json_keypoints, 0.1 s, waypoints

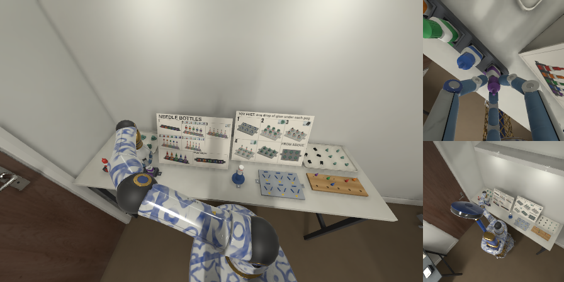R 506 387 871, -2 0 -100, -4 -100 0, 24, tips 0 -20 146, 17 9 146, -17 10 146. Base. Camera 18 135 1508, 67 -14 -73, -20 -98 0
{"arm": {"points": [507.4, 387.1, 990.9, 506.4, 409.0, 870.9, 504.6, 365.3, 870.9], "thumb": [0.0, -20.4, 146.2], "index": [16.7, 9.4, 146.3], "middle": [-17.4, 10.1, 146.4]}, "base": [0.0, 0.0, 0.000]}

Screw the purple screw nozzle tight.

{"arm": {"points": [507.2, 386.6, 990.1, 505.8, 405.1, 870.1, 504.6, 368.8, 870.0], "thumb": [0.0, -16.4, 146.2], "index": [12.7, 7.4, 146.3], "middle": [-13.4, 8.1, 146.4]}, "base": [0.1, 0.6, 0.000]}
